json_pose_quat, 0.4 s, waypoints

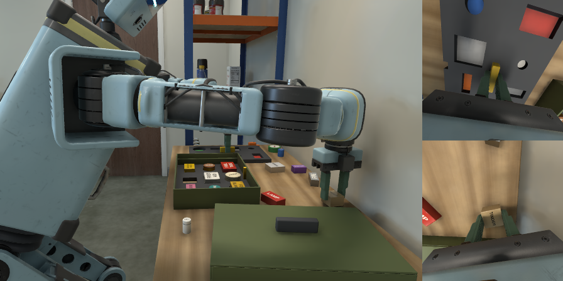R 593 -378 31, 0 0 -100, 96 -27 0, 39. L 597 133 28, 0 0 -100, -41 -91 0, 14. Base. Camera -35 -842 341, 48 84 -23, 87 -49 1
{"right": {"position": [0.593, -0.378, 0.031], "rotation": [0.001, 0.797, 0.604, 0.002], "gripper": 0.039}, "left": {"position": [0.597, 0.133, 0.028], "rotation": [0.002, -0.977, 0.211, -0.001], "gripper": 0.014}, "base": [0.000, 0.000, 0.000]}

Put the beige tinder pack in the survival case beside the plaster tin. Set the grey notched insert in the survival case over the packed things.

{"right": {"position": [0.563, -0.344, 0.079], "rotation": [-0.001, 0.803, 0.596, 0.002], "gripper": 0.037}, "left": {"position": [0.597, 0.133, 0.029], "gripper": 0.000}}
